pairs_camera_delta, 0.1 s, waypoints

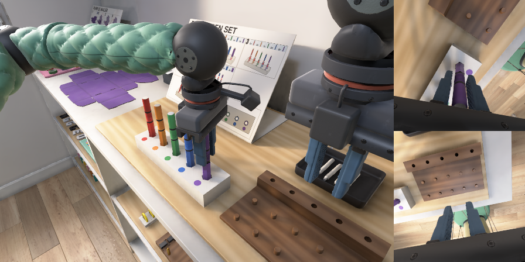R 159 58 296, 6 82 56, 65 40 -65, 24. L 18 48 496, 7 82 56, -51 51 -69, 26. Camera 435, -6 -82 -56

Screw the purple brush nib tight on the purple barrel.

R: position x=+1 y=+0 z=+0 rotation rx=+0.4 ry=+0.2 rz=-0.2 | L: position x=+0 y=+1 z=+0 rotation rx=-1.8 ry=-22.5 rz=-15.3
